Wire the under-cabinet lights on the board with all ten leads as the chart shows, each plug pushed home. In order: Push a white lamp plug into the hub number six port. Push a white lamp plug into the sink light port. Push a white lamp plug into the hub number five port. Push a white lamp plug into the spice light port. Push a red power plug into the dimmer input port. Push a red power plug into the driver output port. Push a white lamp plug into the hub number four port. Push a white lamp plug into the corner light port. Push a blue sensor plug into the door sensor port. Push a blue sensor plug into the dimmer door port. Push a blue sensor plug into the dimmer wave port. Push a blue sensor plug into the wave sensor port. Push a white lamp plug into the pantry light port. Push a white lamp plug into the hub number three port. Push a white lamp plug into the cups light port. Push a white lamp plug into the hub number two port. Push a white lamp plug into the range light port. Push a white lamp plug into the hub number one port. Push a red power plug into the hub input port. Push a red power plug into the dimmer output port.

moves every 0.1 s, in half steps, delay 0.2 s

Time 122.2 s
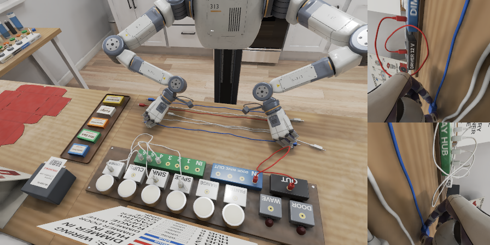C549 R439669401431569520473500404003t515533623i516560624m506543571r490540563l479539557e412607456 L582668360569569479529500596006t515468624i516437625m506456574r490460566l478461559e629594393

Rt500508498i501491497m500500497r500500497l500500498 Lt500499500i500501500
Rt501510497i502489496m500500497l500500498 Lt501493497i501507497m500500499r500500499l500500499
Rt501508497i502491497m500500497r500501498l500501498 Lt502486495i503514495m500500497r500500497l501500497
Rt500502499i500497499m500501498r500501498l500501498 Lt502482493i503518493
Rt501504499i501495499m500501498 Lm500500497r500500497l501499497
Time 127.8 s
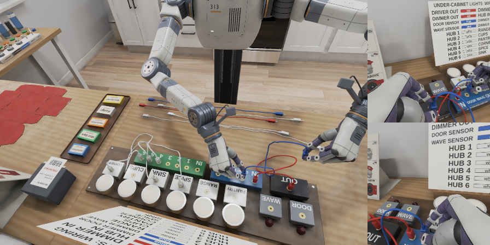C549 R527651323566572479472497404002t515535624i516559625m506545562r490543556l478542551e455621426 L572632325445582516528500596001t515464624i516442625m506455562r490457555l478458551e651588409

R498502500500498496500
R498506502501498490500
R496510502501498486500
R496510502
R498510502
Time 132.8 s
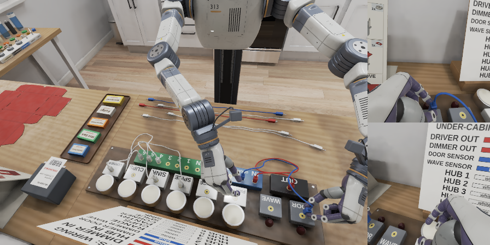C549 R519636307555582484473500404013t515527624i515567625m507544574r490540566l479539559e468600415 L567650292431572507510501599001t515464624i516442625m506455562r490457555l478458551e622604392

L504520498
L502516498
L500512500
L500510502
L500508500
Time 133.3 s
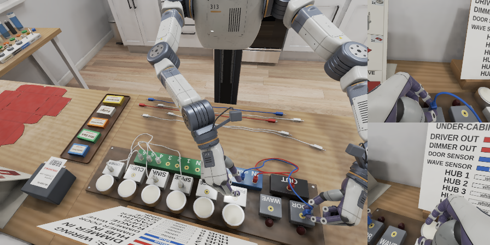C549 R519636307555582484473500404013t515527624i515567625m507544574r490540566l479539559e468600415 L567653292430571507511501599001t515464624i516442625m506455562r490457555l478458551e619606392

L500510500
hold
hold
hold
L498506500t502481493i504520491
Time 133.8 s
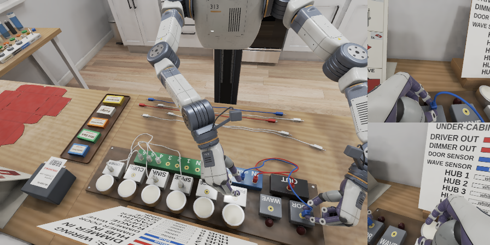C549 R519636307555582484473500404013t515527624i515567625m507544574r490540566l479539559e468600415 L567655292430571507511501599001t516464624i516442625m506455562r490457555l478458551e619607392

L496510500t503478491i505523489
L496516500t502477491i503524489
L498518500t502477491
L498520500
L500524500
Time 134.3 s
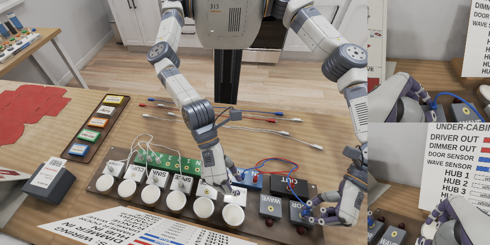C549 R519636307555582484473500404013t515527624i515567625m507544574r490540566l479539559e468600415 L567656292430571507511501599001t516465624i517443625m506455562r490457555l478458551e618608392

L500526500
L500526500
hold
hold
R488502517505500506500 L498510500t501482494i502517493
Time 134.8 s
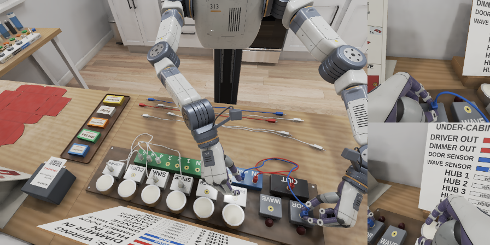C549 R519636307555582484473499404013t515527624i515567625m507544574r490540566l479539559e468600415 L567658292429570507511501599001t517465624i517443625m506455562r490457555l478458551e616609392

R472502541507500511500 L498502500t500494498i500506498
R454500567510498517500 L498500500t500501500i500499500
R443500584510498521500 Lt500503500i500497500
R438498594512496523500e399490537 Lt500505500i500495500
R439498598512496523500e407486539 L500498500t499507500i499492500m500501505r500502504l500502504
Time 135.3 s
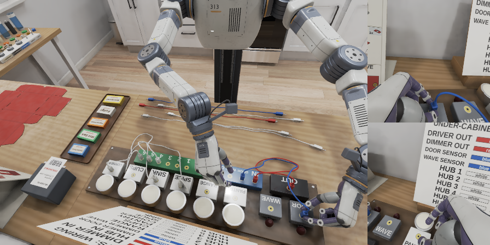C549 R513636315549586487473501404013t515527624i515567625m507544574r490540566l479539559e459601418 L567657292430571507511501599003t517467624i517441625m506455562r490457555l478458551e617609392

R439496598514496523500e415478540 L512486499t499505500m500502507r500501503l500501503
R439498598514498525500 L524470498500500498500i499497500m500500506r500502506l501502505
R439498596514498525500 L542440496499500492500i499499500m500499504
R439498598512496525500 L552412497499504486500t499500500m500499503l500500502e542438500
R439498598512496523500 L553394509498506476500r500500502l500500502e559416505
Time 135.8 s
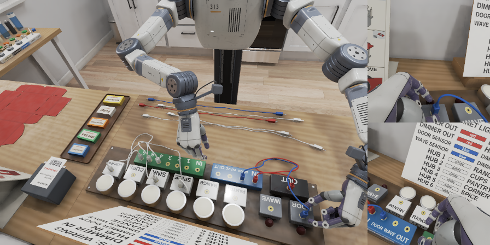C549 R497636340530595497474505404013t515527624i515567625m507544574r490540566l479539559e434598429 L570653292431572507511500599014t516473624i516433625m506455570r490459562l479461556e620606392

R439498598514496523500 L543400528499508468500m500500502r500500502l500501502e566414516
R441498596514498523500 L526430562498508462500r500500502l501501503
R440498594514496525500 L512462591498508460500m500500502r500500502
R442500594512496525500 L503488614496508460500r500500502
R440500594514496525500 L497494625496510458500m500501501
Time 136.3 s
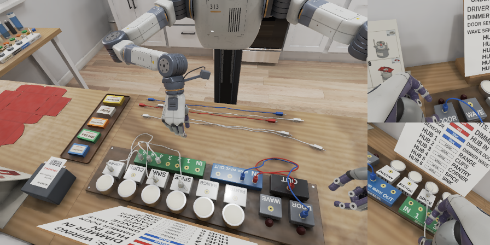C549 R483636361513599505475508404013t515527624i515567625m507544574r490540566l479539559e423594438 L580635299449585509516499599014t515473624i515433625m507455572r490460564l479461559e633591395

R439504596512498523500e457478554 L496498629498510458500m500501501e561458551
R437508596512498523500 L494498629498510458500e548466544
R439516596512498521500 L496500627498510458500e540470540
R440524594512498521500 L496500627498510458500
R440528592512498519500 L496504627500510458500
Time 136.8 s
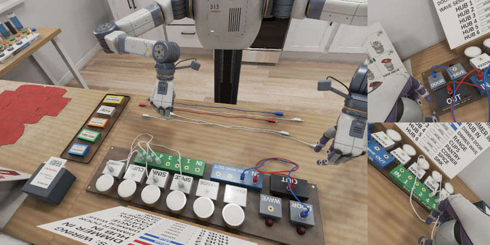C549 R467637385493599515475512404013t515527624i515567625m507544574r490540566l479539559e410590453 L580634331484598509521495598013t515473624i515433625m507456574r490460566l479461560e652579410

R440530592512498519500 L496506627500510458500
R440532594512498519500 L495522625500510460500
R440534594510498519500e473498577 L495536621498508460500
R442534592510498519500e475498579 L497552617500508462500
R442532592510498517500e478494584 L496558613501508464500
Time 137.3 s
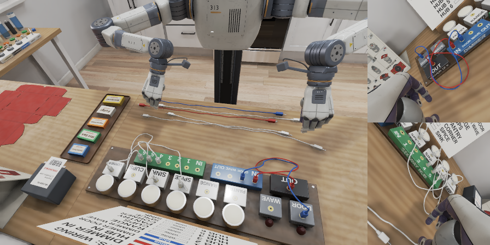C549 R453643405479595522474516405013t515527624i515567625m507544574r490540566l479539559e403591466 L581636357513599507525489596013t515473624i515433625m507456574r490460566l479461560e655577414

R442534592510498517500 L496564613501508464500
R442532590510498517500 L496564611499508464500
R451528577507500515500 L497554593499506470500
R463520558507500511500 L498540568500504478500
R481510532505500508500 L499522536501502488500
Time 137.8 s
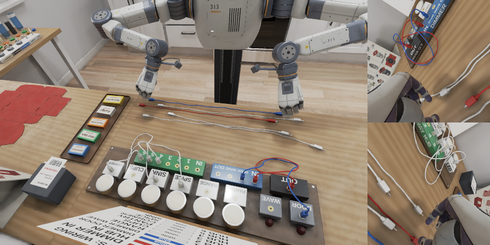C549 R439651426465590527473519405013t515527624i515567625m507544574r490540566l479539559e398590486 L581650384541591504527483595013t515473624i515433625m507456574r490460566l479461560e650579408

hold
hold
hold
L500500500
R500506496498500504500 L500504504498500496500t500498500i500501500
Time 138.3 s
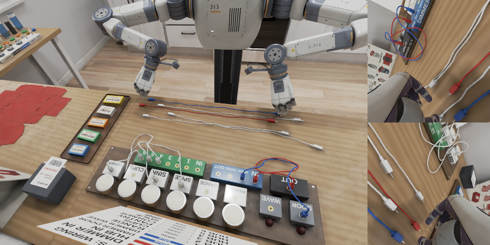C549 R435652432461587530472520406013t515527624i515567625m507544574r490540566l479539559e397590494 L581654390548588504527481594013t515473624i515433625m507456574r490460566l479461560e644582403

R499514488497498512500 L499510508491502491500t501493499i501506499m500500499r500500499l500499499e476504480
R501524486494498521500 L497520516485502485500t500498500i500501500m499500500r500501500l500499500
R503530492492496527500 L498528520480504480500t501492498i501507498m500500498r500500498l500500499
R509536505493496531500 L498532526478502478500t499503501i499498501m500500501r500500501l500500501
R513536515493496533500 L501532530476504476500m500500501e414538456
R514532521493496531500 L499528530478504480500r500500501e408526458
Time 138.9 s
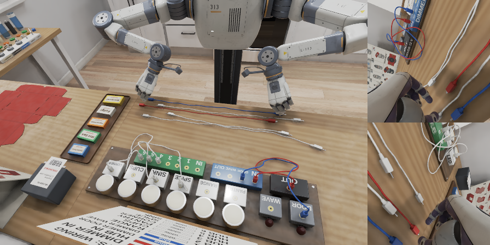C549 R435656430451583526472513405013t515527624i515567625m507544574r490540566l479539559e398594487 L581657392555583496527486595006t516468624i516437624m506456573r490460565l479461559e637585398

R512520521494498521500 L498520522485502485500t500502500e416500464
R510512523495498513500 L499512514491500491500e427486475
R508506523497500508500 L501506510493500493500e436474478
R512510523e506506479 L503508512495500494500e438474482
R520514520500498504500e510474439 L501508512495500494500e436476482
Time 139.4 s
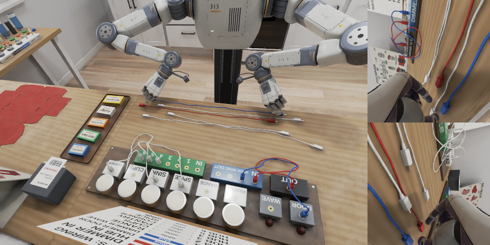C549 R437662434435573521472503404013t515527624i515567625m507544574r490540566l479539559e401602478 L581662398566573484528497596011t515472624i515435626m506457574r490460566l479461560e618589389

R512512517499498506500e521436402 L501508508495500494500e439482488
R499514514499500508500e518442416 L500516504495500494500e453500490
R493520509e510474457 L502526502e473516494
R497526506e505508489 L500528502e488522497
R500522502e500518502 L500522502e494516499
